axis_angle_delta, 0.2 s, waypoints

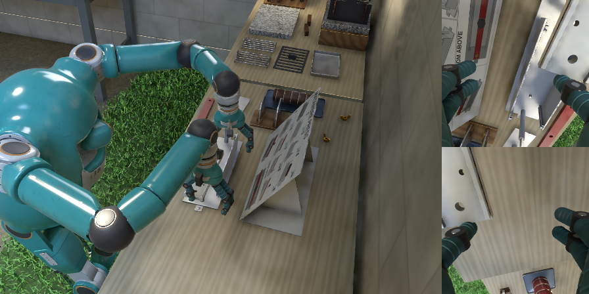R 505 -131 179, 8 -3 -100, 96 -28 8, 85, tips 0 -52 146, 12 50 147, -12 50 147. L 539 99 182, 10 3 -99, -99 -10 -10, 85, tips 0 52 145, 12 -50 147, -12 -50 147. Base. Camera 623 -885 1066, -9 74 -67, 99 14 3

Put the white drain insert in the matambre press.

right position: 0.0 0.4 0.2; rotation: 0.60 -0.13 -0.79 1.1; gripper: 8.8; thumb: 0.0 -0.3 0.0; index: 0.0 0.0 0.0; middle: 0.0 0.0 0.0
left position: -0.1 -0.5 0.1; rotation: -0.64 -0.01 0.77 1.0; gripper: 8.8; thumb: 0.0 0.4 0.0; index: 0.0 0.0 0.0; middle: 0.0 0.0 0.0
base: 0.3 0.3 0.5
